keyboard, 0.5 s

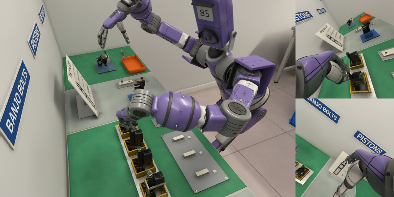R -159 309 844, 0 100 0, -94 0 -35, 96, tips 15 -12 123, 21 106 124, 4 106 125, -13 107 122. L -91 555 553, 0 100 1, 66 0 -75, 5, tips 15 -38 124, 24 -60 125, 6 -56 124, -10 -43 56. Base. Camera 1491, -2 59 80, 100 4 0

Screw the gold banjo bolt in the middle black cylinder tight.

L> q5 z7 thumb -1 12 3 index 1 -9 2 middle 0 -6 1
